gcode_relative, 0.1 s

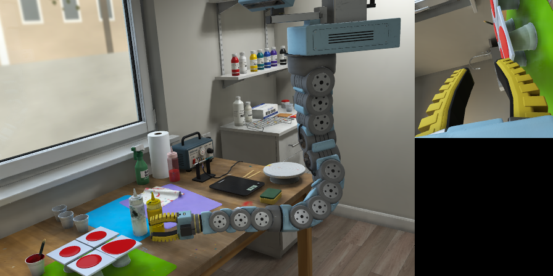R 696 115 110, 100 -1 -1, -1 0 -100, 35. Base. Camera 569 1301 716, -7 -96 -26, -99 9 -8

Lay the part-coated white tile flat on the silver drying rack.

G91 G1 X7.7 Y0.1 Z-14.5 A-0.2 B-0.7 C0.4 S34.0
